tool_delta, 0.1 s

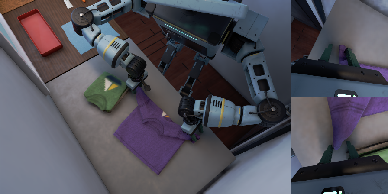R -19 1024 534, 1 100 1, -64 1 -77, 45. L 276 1025 287, 39 86 -32, -65 1 -76, 45. Base. Camera 1827, 2 90 43, 100 -2 0

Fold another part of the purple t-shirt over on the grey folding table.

R500500490 L505500492500500500500 B500500500
